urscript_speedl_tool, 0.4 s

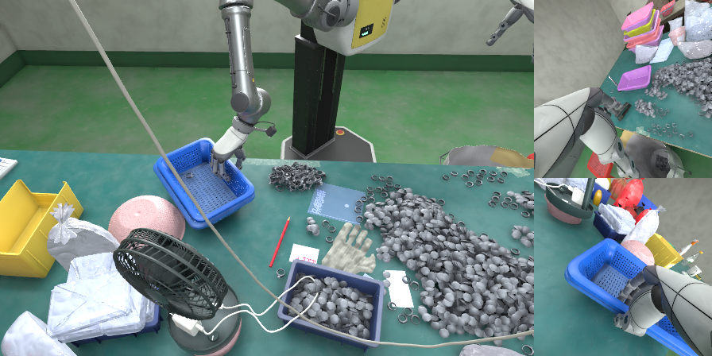R -131 738 707, -1 100 -1, -83 -1 -56, 16, tips 16 35 133, 24 67 135, 7 67 135, -11 66 131. L 636 437 851, 0 100 0, -65 0 76, 104, tips 9 10 133, 25 -112 135, 6 -113 135, -11 -113 131. Camera 1559, -2 73 68, 100 3 0

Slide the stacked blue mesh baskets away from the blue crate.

speedl(in_tool([-0.198, 0.018, 0.001, -0.01, 0.01, -0.34]), a=5) # right
rq_move(253) # right
set_thumb([0.000, 0.000, 0.000]) # right
set_index([0.000, 0.000, 0.000]) # right
set_middle([0.000, 0.000, 0.000]) # right
set_ring([0.000, 0.000, 0.000]) # right
speedl(in_tool([0.000, 0.000, 0.000, 0.00, 0.00, 0.00]), a=5) # left
rq_move(0) # left
set_thumb([0.000, 0.000, 0.000]) # left
set_index([0.000, 0.000, 0.000]) # left
set_middle([0.000, 0.000, 0.000]) # left
set_ring([0.000, 0.000, 0.000]) # left
